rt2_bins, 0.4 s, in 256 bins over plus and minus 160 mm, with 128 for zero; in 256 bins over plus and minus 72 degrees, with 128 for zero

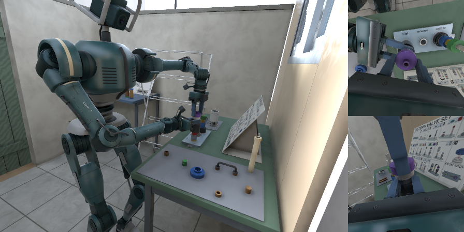R 343 329 133, 29 96 -4, 96 -29 0, 25. L 343 327 174, 0 0 -100, 20 98 0, 48. Base. Camera 759 -517 458, -53 79 -31, 82 57 7

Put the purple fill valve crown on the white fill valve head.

0 128 128 128 128 128 128 254 128 127 129 128 127 100 165 128 128 128
